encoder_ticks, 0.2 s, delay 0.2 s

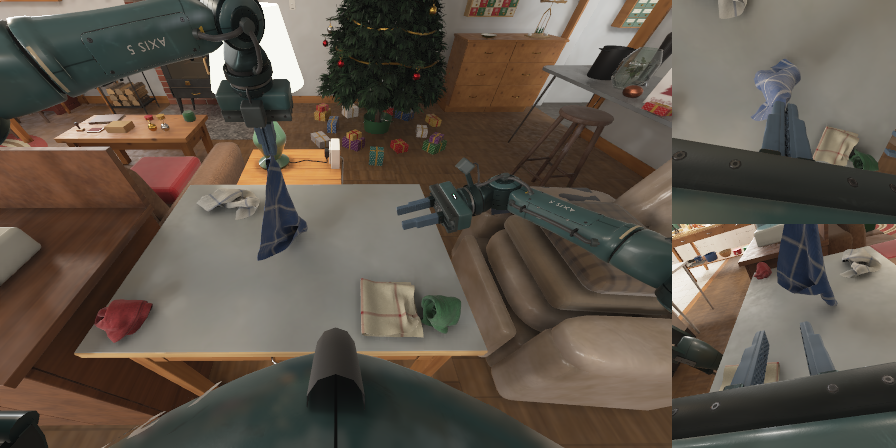R joints 62 48 -75 71 -28 70 -97, 511 -154 941, -8 96 -27, 100 8 -1, 36. L joints 107 28 -93 80 -86 89 54, 562 130 1081, 22 0 -98, 3 -100 0, 2. Torso joints 389. Base. Head 0 45. Camera 111 0 1320, 71 0 -71, 0 -100 0
2754,2592,1193,2852,1728,2848,945,36,3261,2362,986,2961,1066,3066,2667,2,389,0,0,2048,2048,2561

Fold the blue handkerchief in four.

2754,2592,1193,2852,1728,2848,945,36,3311,2329,1024,2889,1155,3182,2625,3,389,0,0,2048,2048,2561
